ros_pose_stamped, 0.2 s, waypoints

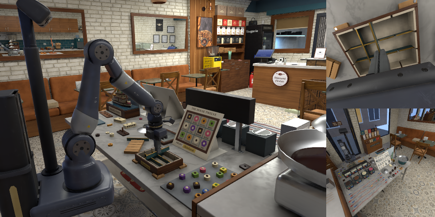R 414 35 74, 6 2 -100, 21 -98 0, 1. Base. Camera 19 -913 561, 40 88 -26, 91 -42 -3
pose: {position: {x: 0.4142, y: 0.0348, z: 0.0738}, orientation: {x: -0.994, y: -0.107, z: -0.029, w: 0.005}}
gripper: {position: 0.0014}
base: {forward: 0.0000, left: 0.0000, turn_left: 0.000}

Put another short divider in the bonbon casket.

pose: {position: {x: 0.4146, y: 0.0351, z: 0.0728}, orientation: {x: -0.994, y: -0.106, z: -0.030, w: 0.005}}
gripper: {position: 0.0027}
base: {forward: 0.0001, left: -0.0002, turn_left: 0.000}
